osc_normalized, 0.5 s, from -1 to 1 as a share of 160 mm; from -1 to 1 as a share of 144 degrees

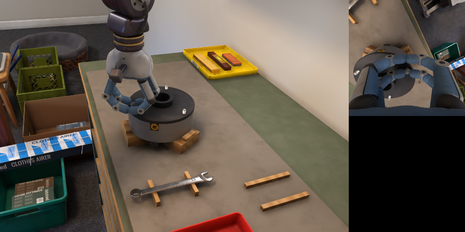R 744 193 105, -1 0 -100, -86 50 1, 0, tips 19 -8 130, 18 5 130, -18 13 130, -18 -11 131. Base. Camera 617 -377 483, 31 77 -56, 94 -35 4

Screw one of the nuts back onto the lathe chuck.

[-0.054, 0.098, 0.003, -0.003, -0.003, -0.402, 1.00, 0.000, -0.008, 0.009, 0.000, 0.015, 0.008, 0.000, 0.013, 0.012, 0.000, -0.018, 0.012, 0.000, 0.000, 0.000]
